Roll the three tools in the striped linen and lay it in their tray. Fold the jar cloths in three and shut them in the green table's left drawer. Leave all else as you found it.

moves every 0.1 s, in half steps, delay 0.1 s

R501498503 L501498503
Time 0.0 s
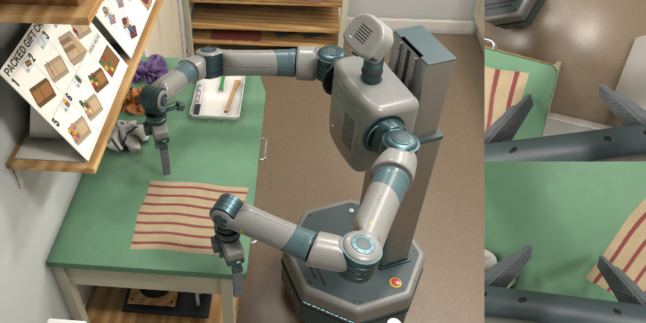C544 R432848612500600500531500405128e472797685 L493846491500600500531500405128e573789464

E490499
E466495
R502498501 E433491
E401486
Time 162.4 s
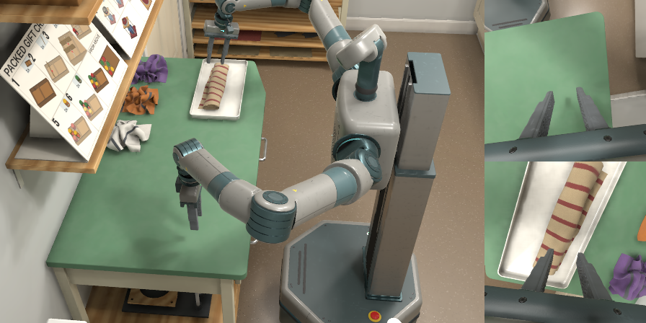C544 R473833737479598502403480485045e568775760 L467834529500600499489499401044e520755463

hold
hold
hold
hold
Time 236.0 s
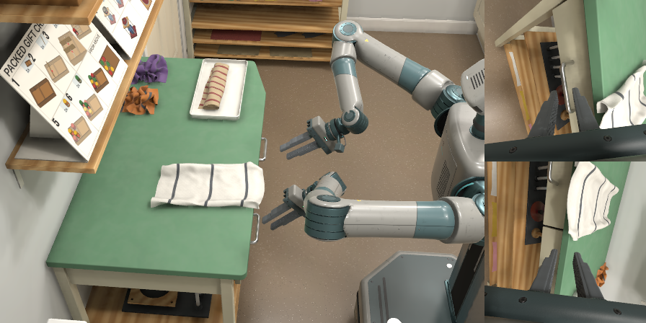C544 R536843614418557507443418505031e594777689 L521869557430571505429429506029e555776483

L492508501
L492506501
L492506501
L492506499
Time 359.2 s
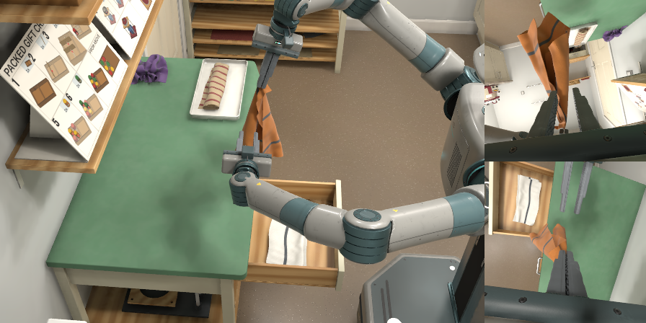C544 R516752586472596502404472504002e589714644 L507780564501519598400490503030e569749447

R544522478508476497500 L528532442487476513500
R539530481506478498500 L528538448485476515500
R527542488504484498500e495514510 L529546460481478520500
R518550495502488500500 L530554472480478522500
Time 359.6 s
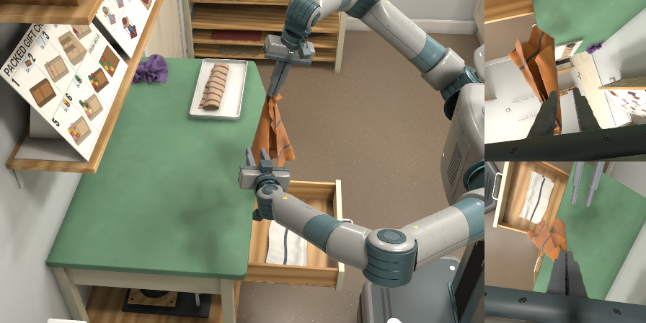C544 R524757581472596502404473488002e590715647 L511787553483526595403481488030e579748432

R510556497502492500500 L528556480478480522500
R506558500502494500500 L529556484478482522500
R504558498500494500500 L527556486476482522500
R504558500500494500500 L527558486476482522500
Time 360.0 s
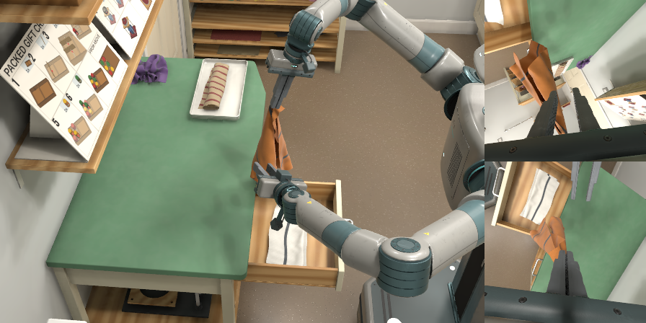C544 R525767580472596502405473483002e589719649 L516797549467534588408466479030e585747425

R504558500 L529556486476482522500
R504558500502496500500 L529554486476482522500
R504558500502494500500e488524505 L529556486476482522500
R502558498502494500500 L527556486478482522500
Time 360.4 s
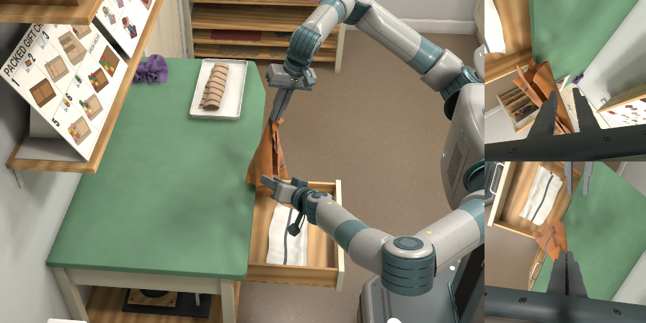C544 R525778580472596502406473480002e586724652 L521808546452541577417450475030e587745424

R496552500 L527556490476484522500e476516522
R484546501500496502500 L528556496476484522500e466526529
R464532503500496504500 L527554506473484520500e455534540
R444518504500498506500 L527554516473486520500e446542554
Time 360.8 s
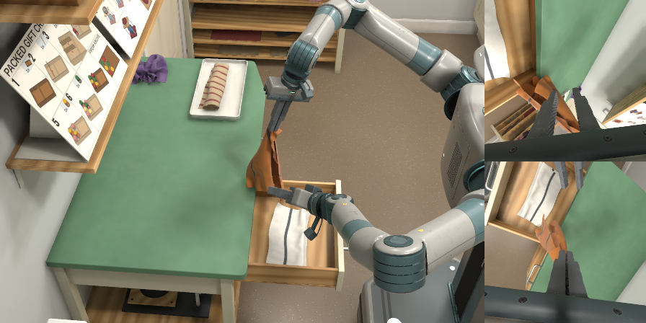C544 R523788580472596502406473477002e584728653 L525819544438544565428435476030e583747427

R432508507501500508500 L526552522472486520500e439548565
R428506508501500508500 L526552524472486520500e436556575
R428504508501500510500 L526552524472486520500e436566581
R428506508501500510500 L526550524473486520500e439572591
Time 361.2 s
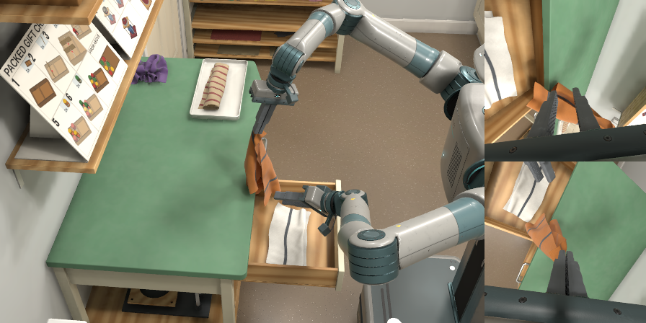C544 R511790581469595502408470476002e581731650 L530828548428546552439423482030e573755438

R428510506501500510500 L524546526473486518500e444568599
R428514506501500510500 L520542528475486516500e448556610
R430520505501500510500 L516536531477486514500e455544616
R432526507501500512500 L513528535479486514500e461536617
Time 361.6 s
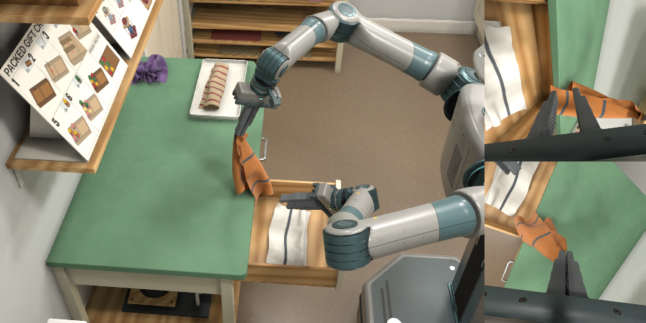C544 R497793582464593503409466476002e578735645 L533837552419545538448415491030e563767455

R436532507501500512500 L509524535483486509500e471530611
R440538505501500512500 L507520538485486507500
R440538505501500510500 L503514538487486507500
R440542505499500510500 L505514538487488507500
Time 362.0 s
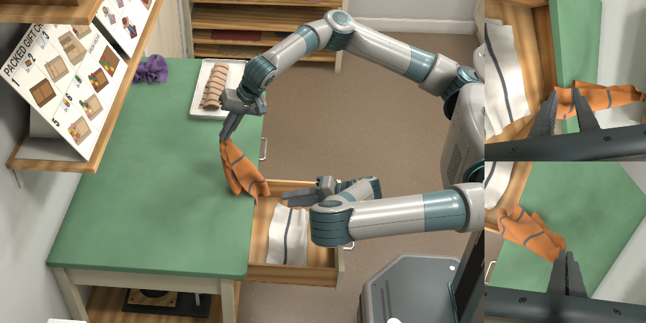C544 R485799583458591503411460476002e575740641 L535842559414543526454411497030e557772475

R440542505501500510500 L503514538486488505500
R442540505501500510500 L503514538486488505500
R448534504501500510500 L503512534486488505500
R456530503501500508500 L504510528488490505500e501518566
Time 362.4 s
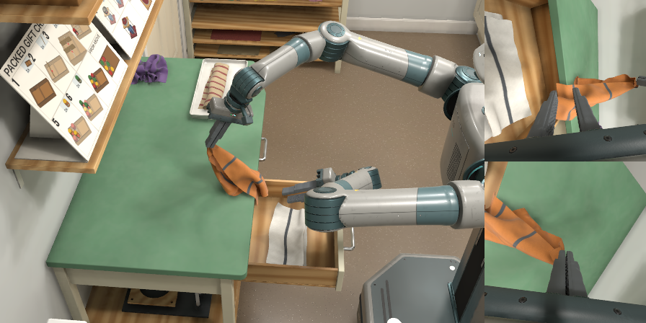C544 R474807584454589504413456476002e571747637 L535845566411542515457410501030e555777491

R468522503501500508500e490522479 L504506522492492505500e504502554
R478516502 L503504516494494502500e501492542
R488506499 Le502492526
L502500502
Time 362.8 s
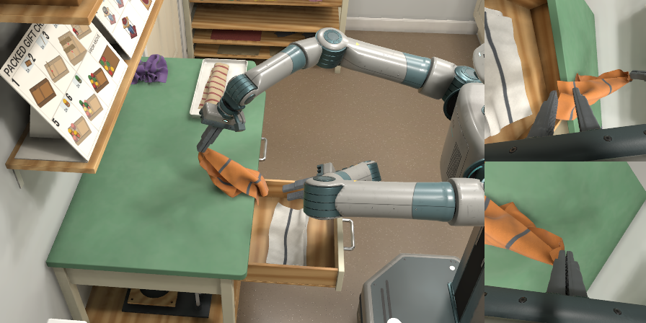C544 R468811585451587504415453476002e570751634 L535846570409541509459409504030e555778502

hold
hold
hold
hold
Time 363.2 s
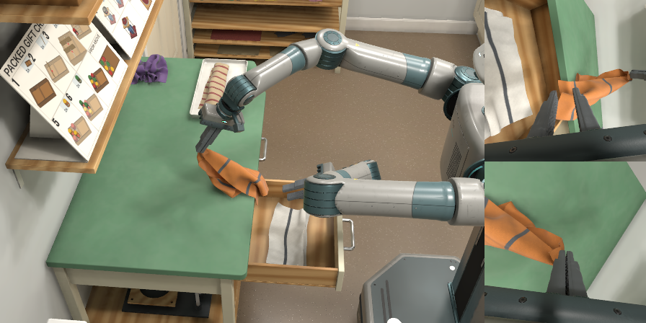C544 R467812584450587504415453476002e570752633 L535846570409541508459409504030e556778503

hold
hold
R502496498
hold
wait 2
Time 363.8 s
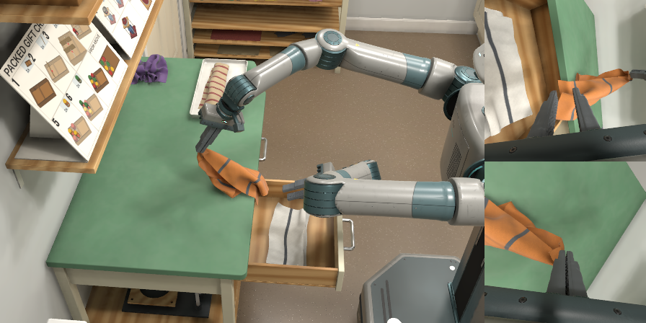C544 R467811584451587504415453476002e569752633 L535846570409541508459409504030e556778503

hold
L496502498500502502514
L490508499500506504500
L480516498503510508500
L474520498503512510500
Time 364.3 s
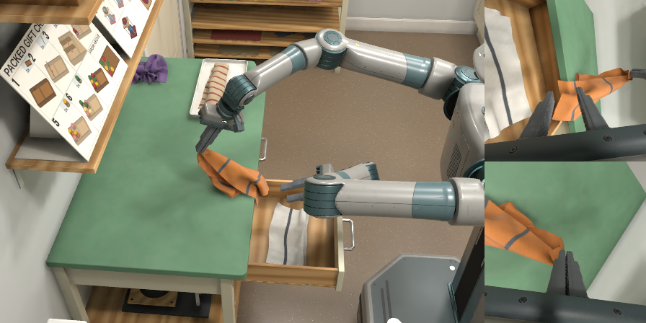C544 R467811584450587504415453476002e569752633 L534848570409540510461408505044e556778503

L470524496503514510500
L470524498501514510500
L470524498501514510500e499520468
L470524498503514510500e503538458
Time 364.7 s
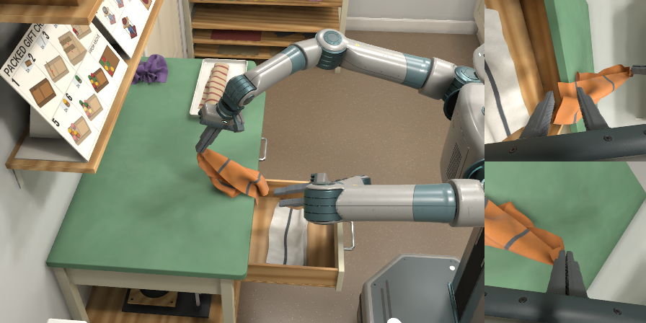C544 R467811584451587504415453476002e569752633 L528852570408533518467406506044e555780499

L470522498503514510500e504548444
L468520499503512510500e506550443
L466514503501510508500e506544451
L462510507e509544457
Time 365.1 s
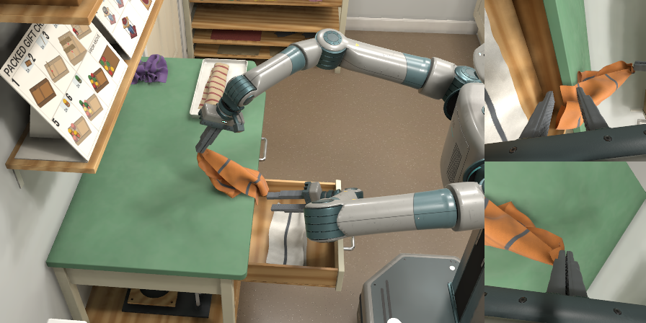C544 R467811584450587504415453476002e569752633 L522856570407528526473404507044e556787491

L463506511500504502500e509540463
L463502513e510538469
L467496511e505518484
L475488508
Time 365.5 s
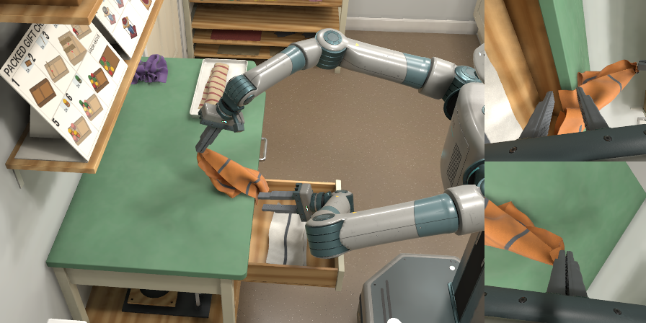C544 R467811584450587504415453476002e569751633 L515858572408527528475404508044e557795484

L488482505
L500480502
hold
hold
